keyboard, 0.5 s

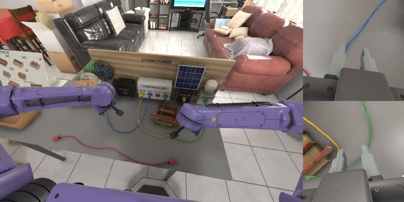R 195 498 259, 32 91 28, 67 0 -74, 32. L -255 499 359, -32 91 27, 63 0 77, 32. Base. Camera 617, 0 76 65, 100 0 0

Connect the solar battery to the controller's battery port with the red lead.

R> a55 f4 s66 e15 L> a117 f4 s41 q21
